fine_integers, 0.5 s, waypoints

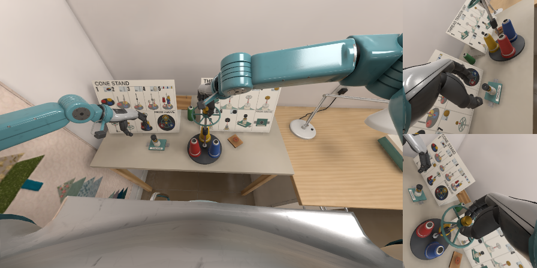R 445 1 1166, 0 -1 -100, 89 46 0, 28, tips 15 25 124, 23 69 125, 7 68 126. L 423 302 1052, 0 0 -100, -76 65 0, 52, tips 15 -13 125, 23 -80 126, 6 -81 125. Base. Head 3 56. Camera 93 3 1532, 55 3 -83, 5 -100 0
44536,95,116634,16329,26776,-140,2827,1516,2525,12448,2350,6869,12535,653,6836,12565,42301,30185,105156,-13222,28483,-12,5247,1534,-1302,12450,2346,-8047,12563,650,-8050,12538,0,0,0,500,9859

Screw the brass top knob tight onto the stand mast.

44744,-3,116666,4396,31183,-14,2782,1526,2537,12449,2352,6756,12550,653,6740,12558,42320,30209,105132,-13221,28485,-10,5234,1531,-1261,12448,2340,-8040,12565,646,-8058,12534,3,2,3,502,9858
